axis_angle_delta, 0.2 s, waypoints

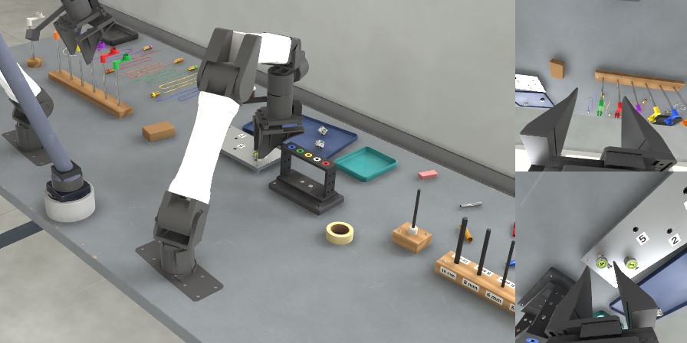R 426 -103 43, 1 1 -100, 46 89 1, 40. L 215 318 189, 32 -1 -95, 1 100 -1, 75. Camera -579 -1245 885, 57 65 -51, 76 -65 3

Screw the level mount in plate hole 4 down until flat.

right position: 0.2 0.2 -0.2; rotation: -0.01 0.00 1.00 21.3
left position: 0.0 0.0 0.0; rotation: 0.22 0.97 -0.02 0.1
